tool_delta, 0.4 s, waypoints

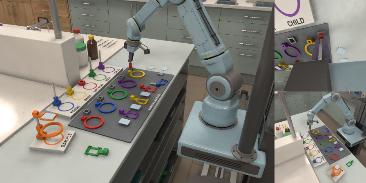R -46 561 1270, -18 98 6, 39 1 92, 5. Camera 1529, -1 51 86, 100 2 0

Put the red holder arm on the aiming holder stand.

R509491475500500500495
